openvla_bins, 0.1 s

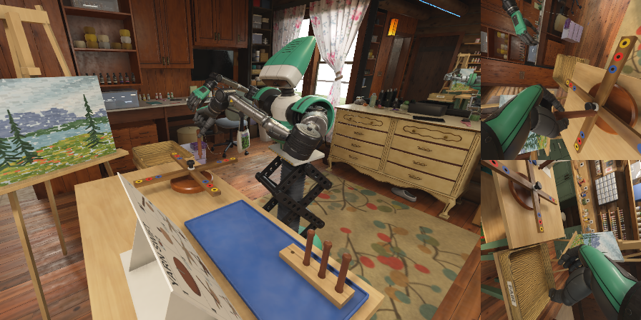R -268 -311 1395, -47 72 51, -38 35 -86, 53, tips 15 13 124, 21 80 126, 4 81 125, -12 81 122, -27 83 109. L -175 -110 987, -53 83 17, 30 37 -88, 4, tips 15 -34 124, 16 -61 125, 7 -45 62, -10 -43 56, -22 -42 51. Base. Camera 536, 1 -92 -39

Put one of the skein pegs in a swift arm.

128 128 128 128 128 128 140 128 128 128 128 128 128 128 128 128 128 128 128 128 128 128 116 123 141 128 132 129 0 128 128 128 128 128 128 128 128 128 128 128 128 128 128 128 128 128 128
